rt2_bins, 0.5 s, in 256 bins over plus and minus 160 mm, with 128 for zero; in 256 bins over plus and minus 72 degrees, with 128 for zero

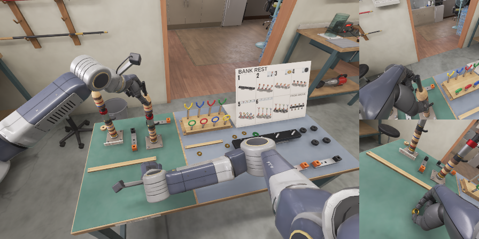R 419 55 15, 0 17 -99, 100 0 0, 4, tips 15 32 124, 16 60 125, 6 44 72, -10 40 64, -21 39 58. L 620 7 274, 0 -47 -88, -100 0 0, 27, tips 15 -18 125, 15 -75 126, 6 -43 73, -10 -40 65, -22 -41 57. Base. Head -12 45. Camera 114 -16 652, 69 -15 -71, -21 -98 0

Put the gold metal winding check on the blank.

0 128 128 148 128 128 128 255 129 130 128 128 127 128 128 128 124 128 128 124 128 128 125 128 163 140 128 128 128 184 128 128 128 128 128 128 128 128 128 128 128 128 129 130 129 128 128 128 128 128
